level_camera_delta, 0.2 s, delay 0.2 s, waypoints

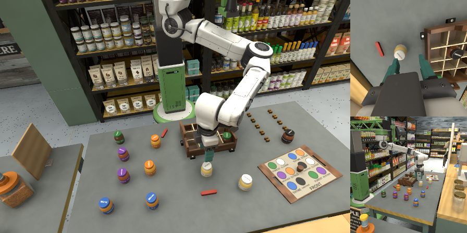R 80 584 449, 0 100 1, -17 -1 98, 54. Base. Camera 689, -4 66 75, 100 7 0

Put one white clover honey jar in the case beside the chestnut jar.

R500510472500501500500 B501500500
